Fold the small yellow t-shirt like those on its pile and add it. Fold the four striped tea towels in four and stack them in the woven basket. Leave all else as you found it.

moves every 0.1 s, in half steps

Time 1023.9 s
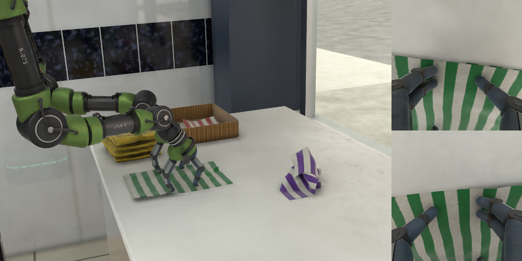C518 R483659600497600505404499471060t500461645i512539646m488539647e400589542 L471659638501600495595501530060t500539646i512462646m488462647e369589639

Lt500501499
hold
Ri500498501 Li500500501
Rt500502500m500498500 Lt500499500i500502501m500502500
Rt500505500i500495501m500495500 Lt500495501i500505501m500505500
R498506499
Rt500505500m500495500 Lt500495500m500505499
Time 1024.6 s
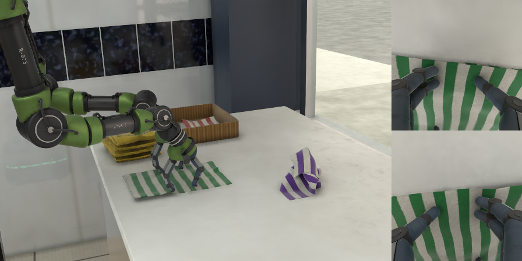C518 R483659600497600505404499471054t500465645i512537646m488535647e400589542 L471659638500600495595501530054t500536646i512464646m488466647e369589639

Rt500505500i500495500m500495500 Lt500495500i500505500m500505500
R498506499t500505500i500495500m500495500 Lt500495500i500505500m500505500
Rt500505500m500495500 Lt500495500m500505500
Rt500505500i500495500m500495500 L498504499t500495500i500505500m500505500
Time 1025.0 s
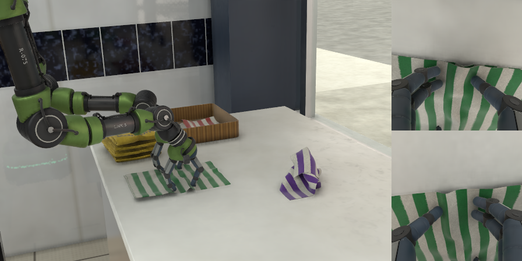C518 R483659600497600505404499472045t500470645i512533646m488530647e400589542 L471659638500600495595501530045t500531645i512467646m488471647e369589639

Rt500505500m500495500 Lt500495500m500505500
Rt500504500i500496501m500495500 Lt500495500i500504501m500505500
Rt500504500i500496501m500495500 Lt500495500i500504501m500505500
Rt500504500i500496501m500495500 L498506501t500495500i500504501m500505500
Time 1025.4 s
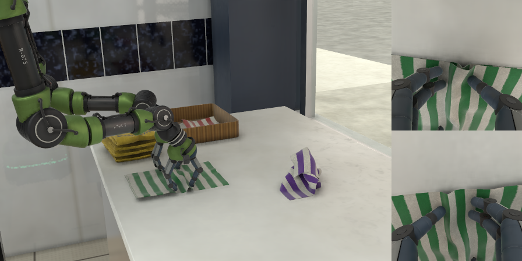C518 R483659600497600505404499472036t500474645i512530646m488525647e399589541 L471659638501600495595501530035t500525645i512470646m488477647e369589639

Rt500504500i500496500m500495500 L498506501t500495500i500505500m500505500
Rt500504500i500496500m500495500 Lt500495500i500505500m500505500
Rt500504500i500496500m500495500 L498504501t500495500m500505500
Rt500504501i500496501m500495500 Lt500495500i500504500m500505500
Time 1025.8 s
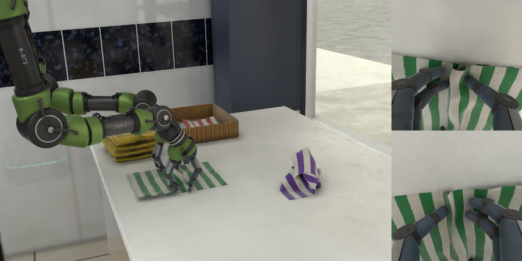C518 R483659600497600505404499472027t500479645i512526646m488520647e400589542 L471659638501600495595501530025t500520645i512473646m488482647e369589639

Rt500504501i500496501m500495500 Lt500495500i500504500m500505500
Rt500504501i500496501m500494500 L498506499t500495500i500504501m500505500
Rt500505500i500495500m500495500 Lt500495500i500504501m500505500
Rt500506500i500495500m500494500 Lt500495500i500504501m500505500
